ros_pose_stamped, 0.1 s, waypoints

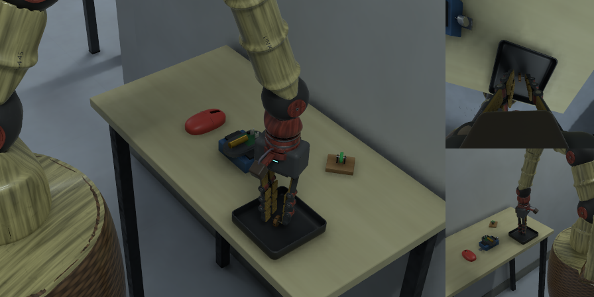R 474 -251 42, 1 0 -100, 2 -100 0, 26. Camera -457 -736 1063, 64 42 -64, 55 -83 0
pose: {position: {x: 0.4736, y: -0.2512, z: 0.0419}, orientation: {x: 1.000, y: 0.008, z: 0.004, w: 0.000}}
gripper: {position: 0.0260}

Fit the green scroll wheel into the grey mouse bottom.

pose: {position: {x: 0.4743, y: -0.2513, z: 0.0505}, orientation: {x: 1.000, y: 0.002, z: 0.002, w: 0.000}}
